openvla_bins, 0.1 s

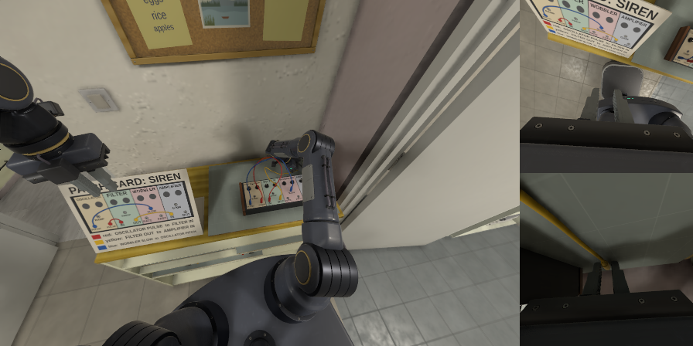R 239 -20 949, 77 43 48, 3 -77 63, 15. L -345 33 380, 0 63 77, 92 -29 25, 22. Base. Camera 746, 0 -63 -77

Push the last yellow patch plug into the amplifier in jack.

128 128 128 128 128 128 1 128 128 128 128 128 128 50 128 128 128
